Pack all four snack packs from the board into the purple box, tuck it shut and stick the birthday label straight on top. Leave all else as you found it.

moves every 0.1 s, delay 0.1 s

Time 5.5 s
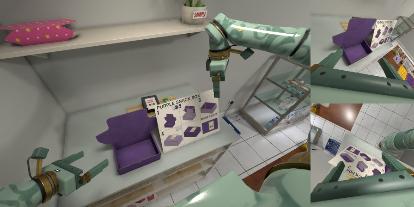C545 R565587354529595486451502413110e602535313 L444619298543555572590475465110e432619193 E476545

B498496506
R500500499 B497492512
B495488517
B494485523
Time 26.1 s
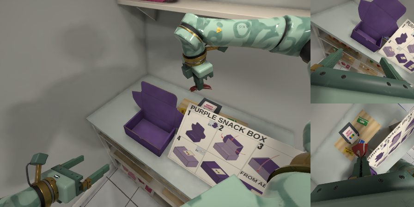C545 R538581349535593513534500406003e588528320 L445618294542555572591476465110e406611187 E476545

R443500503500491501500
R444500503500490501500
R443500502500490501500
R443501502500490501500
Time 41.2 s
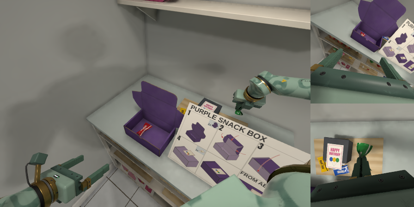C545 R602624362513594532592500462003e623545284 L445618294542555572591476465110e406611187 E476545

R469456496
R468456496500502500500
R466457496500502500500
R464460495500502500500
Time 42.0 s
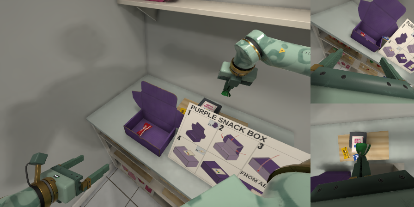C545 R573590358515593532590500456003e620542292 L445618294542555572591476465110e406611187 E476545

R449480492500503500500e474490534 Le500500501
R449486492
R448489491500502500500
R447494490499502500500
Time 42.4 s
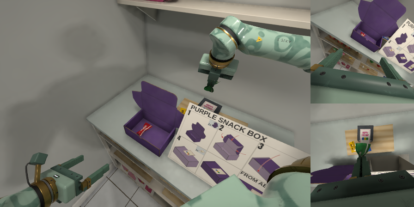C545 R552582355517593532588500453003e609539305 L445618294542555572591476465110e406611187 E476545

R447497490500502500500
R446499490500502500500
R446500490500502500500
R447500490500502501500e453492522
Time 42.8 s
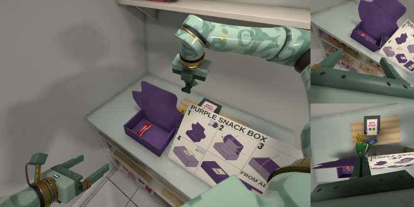C545 R529581351519593531586499450003e592536319 L445618294542555572591476465110e406611187 E476545

R447500490e452491519
R447501490500501501500e449488514 Le501500499
R448506490500502500500
R453515492500502500500
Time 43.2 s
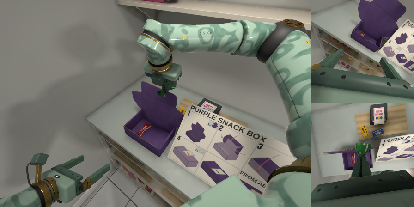C545 R506582347520593531585500447003e571532328 L445619294542555572591476465110e406611187 E476545

R460528493500502500500
R474540497500502501500e471518503
R487549500501502501500e484525502 Le498501502
R496553502e493528501
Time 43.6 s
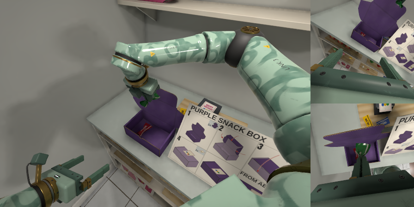C545 R492596346521593530583499444003e553536330 L445619294542555572591476465110e407611187 E476545

R501554502500501501500e497526501
R503553503500502501500e498526499
R505555502e496524499
R504553503e496525497
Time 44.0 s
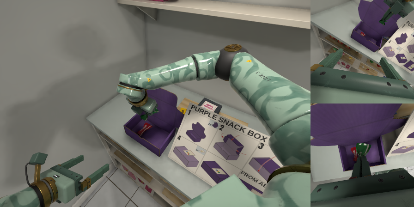C545 R492618346522593530581500442003e550547330 L445618294542555572591476465110e406611187 E476545

R504554503e494528496
R504555503e493526495
R504555504
R504553504
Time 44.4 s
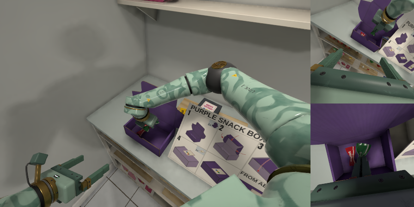C545 R493641348522593530581500442003e546557329 L445618294542555572591476465110e406611187 E476545

R504550503
R503541501e490521492
R502529500500500500540e491513494
R501515500500500500540
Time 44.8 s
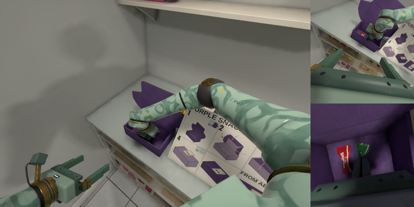C545 R493660349522593530581500442003e542569325 L445618294542555572591476465110e406611187 E476545

R501505500500500501540
R501500501501500501512
hold
hold
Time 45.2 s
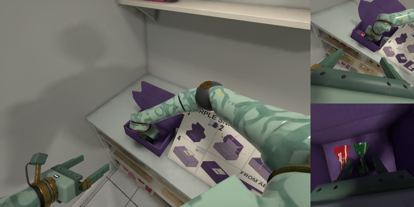C545 R494662349522593531581500442055e541571325 L445618294542555572591476465110e406611187 E476545

hold
hold
hold
R499478499
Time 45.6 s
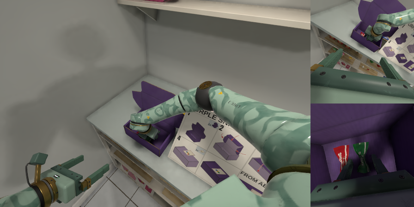C545 R494662349521593531581500442055e541571325 L445618294542555572591476465110e406611187 E476545

R498456497
R498445497
R499445497
R498447497
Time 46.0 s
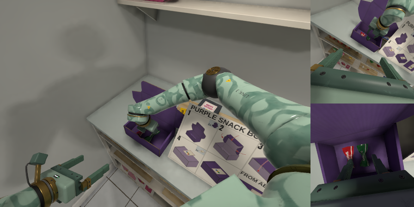C545 R493645348521593531581501442055e544561328 L445618294542555572591476465110e406611187 E476545

R498447497499500499504
R498445497
R498446496499499500508
R497446496498499501500
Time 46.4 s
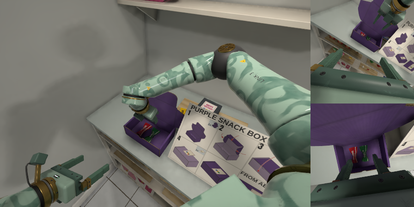C545 R492623347521593531582501442064e547546330 L445618294542555572591476465110e406611187 E476545

R498446497497499501506e508471499
R501447500497498500500
R507448504498497500500
R518456513497497501500
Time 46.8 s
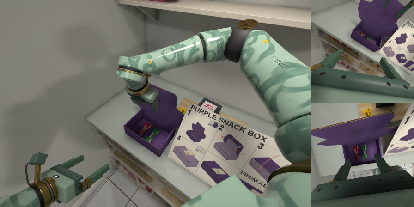C545 R492600346519594528583500445069e551533330 L445618294542555572591476465110e406611187 E476545

R528467521497497502500
R536480529497498502500
R539491532497498501500
R540498533497497501500
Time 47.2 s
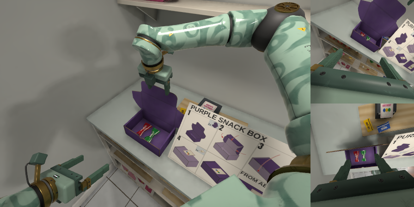C545 R504588356515596525585500448069e564525328 L445618294542555572591476465110e406611187 E476545

R540500534497497501500
R541503534498497501500
R540508533498497501500
R539515532497497501500
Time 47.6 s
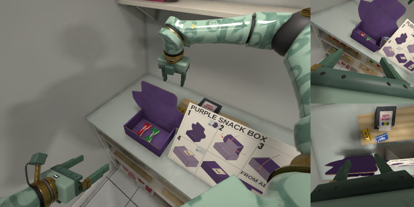C545 R521589370512597521588499452069e577526325 L445618294542555572591476465110e406611187 E476545

R537522530497497502500
R531531525497497502500
R526538521497497502500
R519545515498497501500
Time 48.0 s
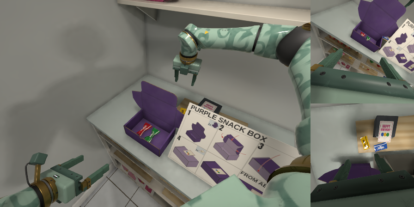C545 R536600381509598516590499456069e583533324 L445618294542555572591476465110e406611187 E476545

R513549510498497501500
R508551506498497502500
R506552504498497502500
R506553504498497502500
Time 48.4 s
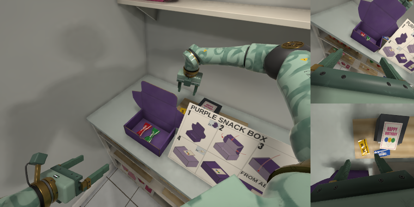C545 R542620386506599513592500460069e582543325 L445618294542555572591476465110e406611187 E476545

R505550504498498501500
R502531502499499501500
hold
R499501499
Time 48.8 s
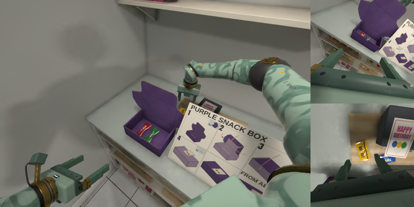C545 R544637387504599510593500463069e577553325 L445618294542555572591476465110e406611187 E476545

R500499499500500500500
hold
R499500500
R499503499
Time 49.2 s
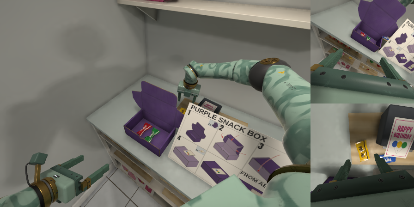C545 R544637387504599510593500463069e577554326 L445618294542555572591476465110e406611187 E476545

R499519498
R500537498500499500500
R500547497
R499546498
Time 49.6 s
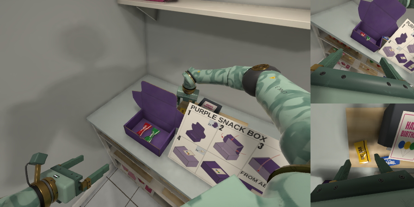C545 R544648387504599509593500464069e574558326 L445618294542555572591476465110e406611187 E476545

R499538498
R500528498
R500519499
R501513500
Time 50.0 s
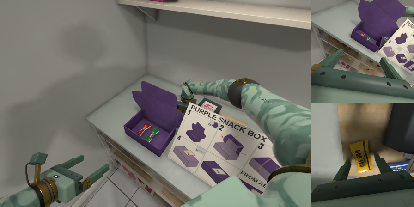C545 R543662386504599509593500464069e567569325 L445618294542555572591476465110e406611187 E476545

R500506500
hold
hold
R500502500500499500460
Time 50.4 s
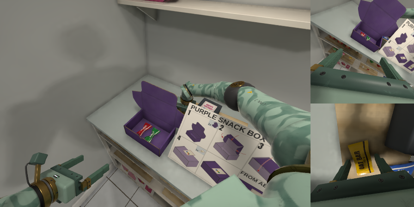C545 R543664386504599510593500464069e564571324 L445618294542555572591476465110e406611187 E476545

R500502500500499500460
R500502500500500500460
R501502500500500501490
R502503499500500500492
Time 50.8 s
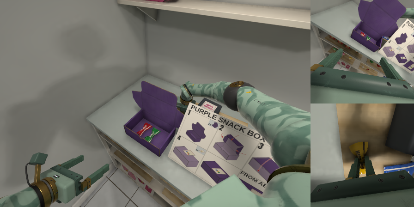C545 R543664387504599510593500464014e564571324 L445618294542555572591476465110e406611187 E476545

R502502499500500500492
R501502499500500500495
hold
hold
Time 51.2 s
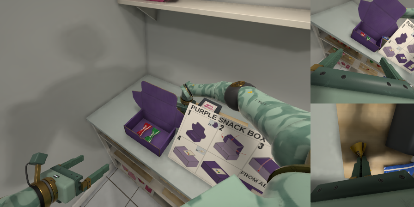C545 R543664387503599510593501464003e565571324 L445618294542555572591476465110e406611187 E476545

hold
hold
hold
hold
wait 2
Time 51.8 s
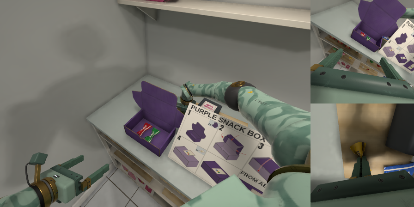C545 R543664387503599510593501464003e565571324 L445618294542555572591476465110e406611187 E476545

hold
hold
hold
hold
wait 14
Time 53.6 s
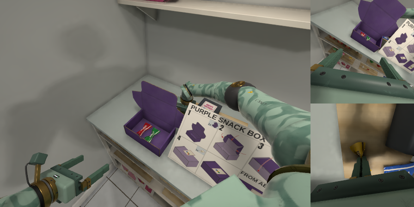C545 R543664387503599510593501464003e565571324 L445618294542555572591476465110e406611187 E476545

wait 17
R502501499
R502493499
R501482500
R500465501
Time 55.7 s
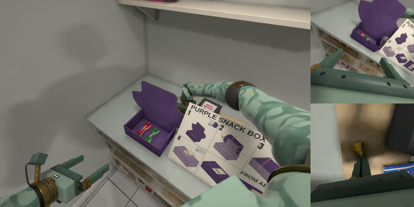C545 R543663386504599510594500465003e566570324 L445618294542555572591476465110e406611187 E476545

R500454500
R500449499
R500451499
R500469500
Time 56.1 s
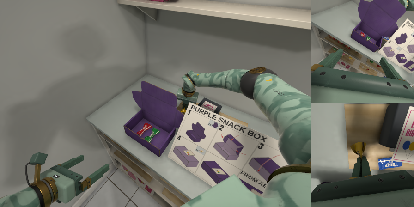C545 R543646386504599510593500464003e575559326 L445618294542555572591476465110e406611187 E476545

R500488500
hold
hold
hold
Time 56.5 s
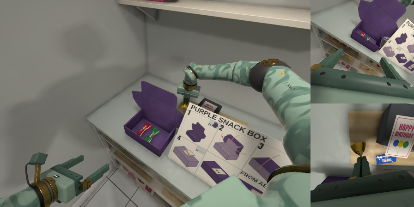C545 R543639386504599510593500464003e577554325 L445618294542555572591476465110e406611187 E476545

hold
hold
hold
hold
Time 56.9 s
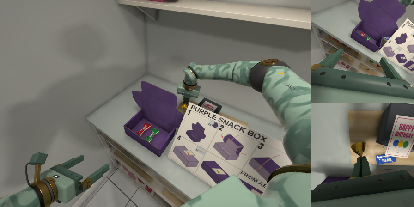C545 R543639386504599510593500464003e577554326 L445618294542555572591476465110e406611187 E476545

hold
hold
hold
hold
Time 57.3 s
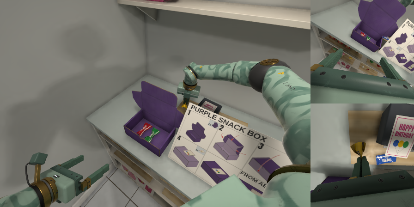C545 R543639386504599510593500464003e577554326 L445618294542555572591476465110e406611187 E476545

R497477498500501500500
R494454497500502500500
R493442497500503500500
R492442496500503499500
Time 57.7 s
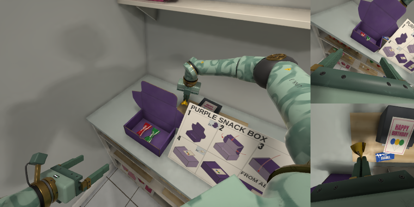C545 R542630386504599510593500463003e579549325 L445618294542555572591476465110e406611187 E476545

R492444496500503499500
R490445495500503500500
R485445492500503500500
R479449488500503499500
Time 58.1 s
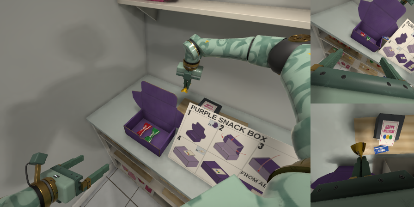C545 R539606384505599510591500459003e582538324 L445618294542555572591476465110e406611187 E476545

R471456484500503499500
R464463481500503500500
R458472477500503500500
R454480475500504500500
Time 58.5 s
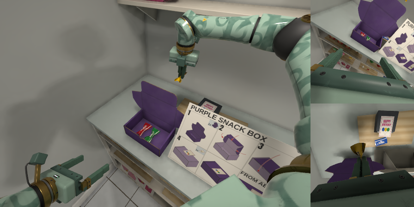C545 R527588378506599511589500455003e578528325 L445618294542555572591476465110e406611187 E476545

R452488474500504500500
R450494473500503500500
R451498473499502500500
R452500473500502500500
